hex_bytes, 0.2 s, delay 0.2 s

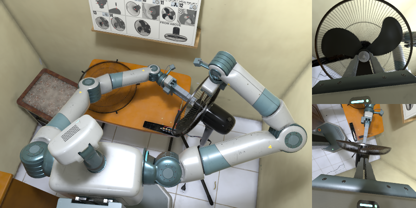R 199 1046 558, 2 99 13, 64 -11 76, 6. L 146 1269 627, 77 2 -64, -6 -99 -11, 44. Base. Camera 2259, -3 90 44, 100 3 0

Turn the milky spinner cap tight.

9367808F379E78F7FEFFF800800800800800800AF5800800800
